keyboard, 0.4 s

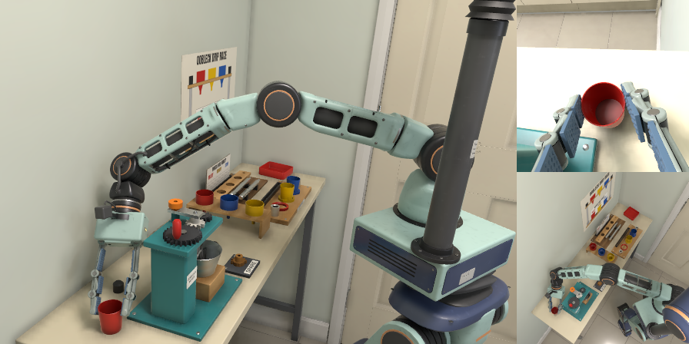R -249 573 757, 1 76 -64, -100 1 -1, 46. Camera 621, 2 34 94, 100 -7 0

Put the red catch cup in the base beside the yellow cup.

> d1 r50 w15 e3 x2
